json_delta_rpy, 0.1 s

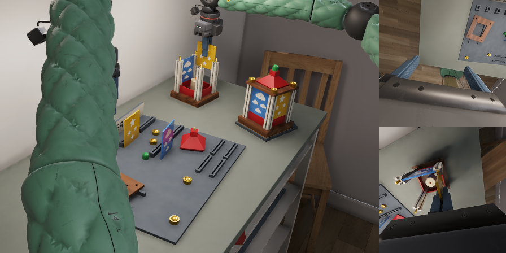R 937 -522 164, 0 0 -100, -12 -99 0, 3. L 687 361 340, 0 0 -100, 0 -100 0, 110. Base. Camera 216 852 709, 42 -77 -48, -85 -52 8

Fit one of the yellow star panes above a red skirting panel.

{"right": {"position": {"x": 0.2, "y": -0.6, "z": -12.8}, "rotation": {"roll": 0.0, "pitch": 0.0, "yaw": 0.3}, "grip": 0.00}}
